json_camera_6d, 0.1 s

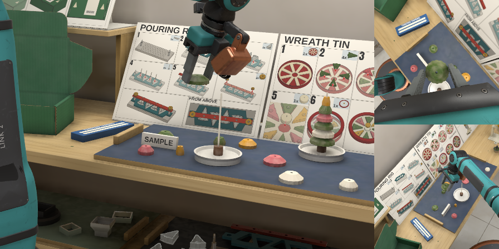R 24 -114 1447, -29 81 51, 75 -14 65, 57. Camera 432, 4 -97 -25
{"arm": {"position": [0.024, -0.114, 1.447], "rotation": [-0.592, -0.576, 0.564, 0.750, -0.138, 0.647], "gripper": 0.057}}

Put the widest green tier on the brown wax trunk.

{"arm": {"position": [0.058, -0.115, 1.385], "rotation": [-0.630, -0.570, 0.528, 0.708, -0.141, 0.692], "gripper": 0.051}}
